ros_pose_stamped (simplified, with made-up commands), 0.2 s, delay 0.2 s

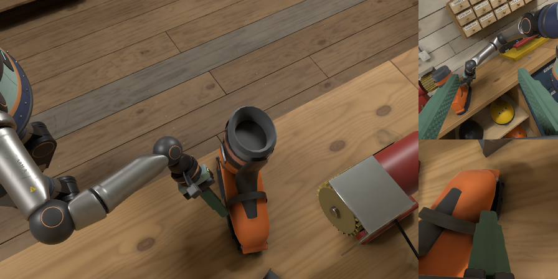R 440 -620 80, 33 -63 -71, -87 8 -48, 0. L 386 83 391, -35 -93 -7, -87 35 -36, 80. Camera 140 -890 1130, 31 38 -87, 85 -53 7
right_pose: {position: {x: 0.4396, y: -0.6195, z: 0.0801}, orientation: {x: 0.562, y: -0.733, z: 0.378, w: 0.063}}
right_gripper: {position: 0.0000}
left_pose: {position: {x: 0.3862, y: 0.0835, z: 0.3911}, orientation: {x: 0.301, y: -0.666, z: 0.485, w: 0.481}}
left_gripper: {position: 0.0800}

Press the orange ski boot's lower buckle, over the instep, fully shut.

right_pose: {position: {x: 0.4328, y: -0.6084, z: 0.1142}, orientation: {x: 0.497, y: -0.774, z: 0.388, w: 0.056}}
right_gripper: {position: 0.0003}
left_pose: {position: {x: 0.3886, y: 0.0811, z: 0.3909}, orientation: {x: 0.302, y: -0.666, z: 0.483, w: 0.481}}
